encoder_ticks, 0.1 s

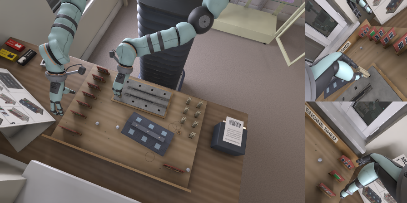R joints 44 22 -21 52 40 -61 34, 633 -247 147, 0 0 -100, 100 0 0, 81, tips 13 -10 103, 18 89 104, 3 90 105. L joints 47 -7 -61 49 17 -70 95, 492 -92 84, 6 -2 -100, -100 0 -6, 2, tips 12 -30 104, 13 -52 105, 6 -38 53. Torso joints 385. Base. Camera 770 132 758, -39 -9 -92, -33 94 4
2545,2297,1806,2638,2506,1358,2434,81,13,-10,103,18,89,104,3,90,105,2577,1973,1358,2609,2242,1246,3129,2,12,-30,104,13,-52,105,6,-38,53,385,0,0,2048

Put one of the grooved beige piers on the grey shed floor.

2545,2297,1806,2639,2506,1358,2434,81,13,-10,103,18,89,104,3,90,105,2575,1975,1357,2610,2235,1249,3136,0,13,-37,102,14,-44,103,5,-37,53,385,0,0,2048
